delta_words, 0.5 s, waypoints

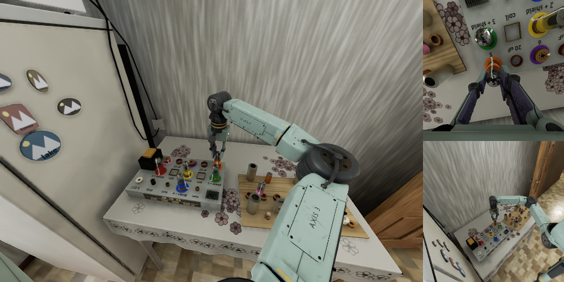R 29 427 501, 0 100 0, -92 0 39, 27. Base. Head 24 35. Camera 567, 0 58 82, 100 0 0

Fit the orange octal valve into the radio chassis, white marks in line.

R down 25 tipaway 0 close 10 B500500500
